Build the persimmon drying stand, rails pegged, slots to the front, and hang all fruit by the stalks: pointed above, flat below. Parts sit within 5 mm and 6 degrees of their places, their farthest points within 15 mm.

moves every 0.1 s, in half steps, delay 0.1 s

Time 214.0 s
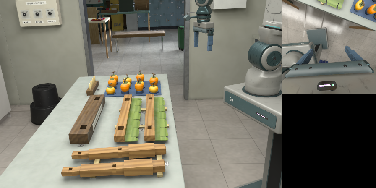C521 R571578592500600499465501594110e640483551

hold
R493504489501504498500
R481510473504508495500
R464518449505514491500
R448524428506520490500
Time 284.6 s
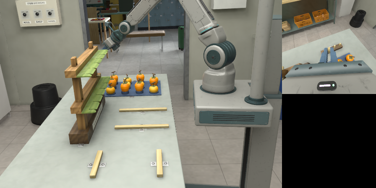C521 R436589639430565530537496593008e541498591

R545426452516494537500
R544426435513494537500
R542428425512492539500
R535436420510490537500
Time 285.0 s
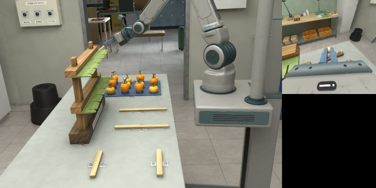C521 R446572627414538533534496594008e554490582

R530448418509488536500
R522460414508484538500
R517470415506482536500
R508482416505478535500
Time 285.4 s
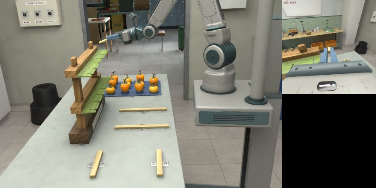C521 R452563612405516528528497596008e560486575

R502490416503476534500
R498498418501476533500
R499502423501478530500
R499504442502482523500
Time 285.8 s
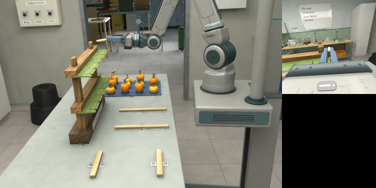C521 R453560593401490512512501599008e555488578

R500502463503488515500
R500500484501494508500
hold
hold
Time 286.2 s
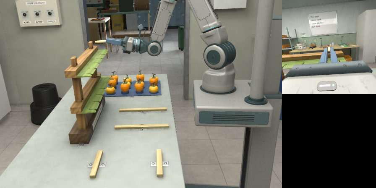C521 R453561587402480505505500600008e548492582

R500500500
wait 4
R497516500501500498500
R497532500
R492536501
R486526501500502497500
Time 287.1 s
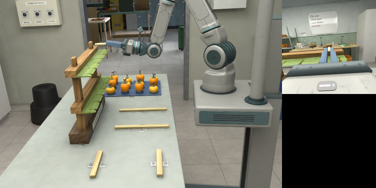C521 R453564587402481504504500600008e545494584

R483514502
R482508500
R482504500
R482502500
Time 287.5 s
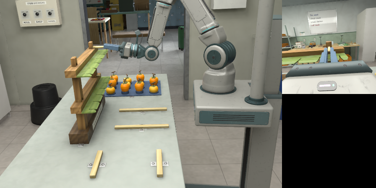C521 R449568587402482505505500600008e541497587

R489500501
hold
R500500500
hold
R497500500
R483498502
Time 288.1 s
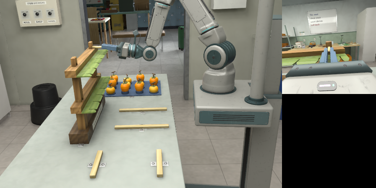C521 R447568587402482505505500600008e540497587

R467498501
R462498502
R467500501
R480500502
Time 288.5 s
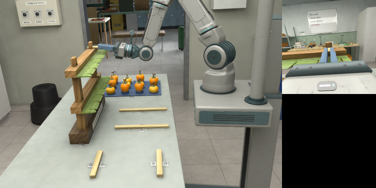C521 R442567587402482505505500600008e538498587

R492500501500500500514
hold
hold
hold
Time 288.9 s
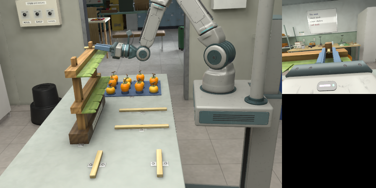C521 R439567587402482505505500600022e537499587

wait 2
R520490498
R541480498
R559460498
R561446499
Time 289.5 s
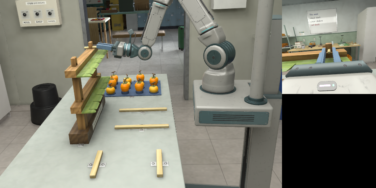C521 R442567587402482505505500600022e540497586

R548452499
R531470497
R513488500
hold
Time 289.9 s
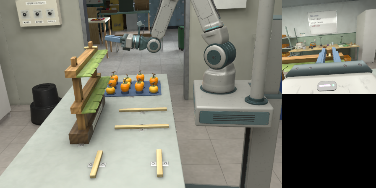C521 R453557587402482505505500600022e552490579

hold
hold
B504500500
B516500500
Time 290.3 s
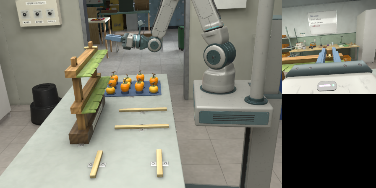C521 R454557587402482505505500600022e552489578

B529500500
B535500500
B528500500
hold
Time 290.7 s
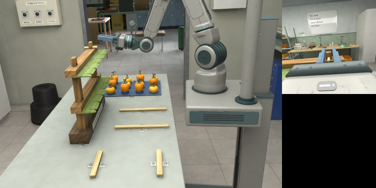C521 R442557588402482505505500600022e543489580

hold
hold
hold
hold
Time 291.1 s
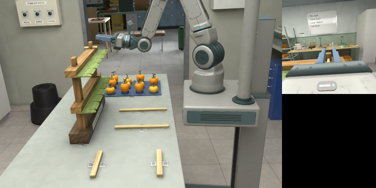C521 R442556589402482505505500600022e540489580

hold
hold
hold
R492500516504506493500
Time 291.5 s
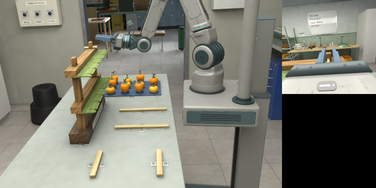C521 R441557589402482505505500600022e540489580

R485502534508510484500
R476502550512516476500
R471504562514520470500
R469502565516522469500
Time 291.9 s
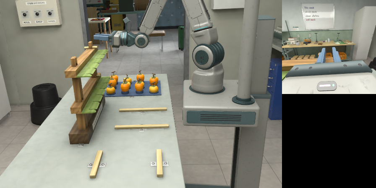C521 R437557596401493512513493599022e543488578

R470502567516522469500
R472502568514522467500
R471504569514520467500
R471508569513520466500
